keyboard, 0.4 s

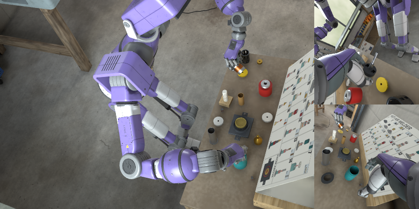R -32 1343 573, 1 100 0, 78 -1 63, 72, tips 15 3 124, 24 90 126, 7 90 126, -10 40 66. L 32 1445 1091, 20 96 -21, 71 0 71, 21, tips 15 -22 124, 16 -71 125, 6 -44 63, -10 -43 55. Base. Camera 1527, -20 82 53, 97 23 0

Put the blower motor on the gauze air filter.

L> d31 r2 s4 i9 q19 j13 x15
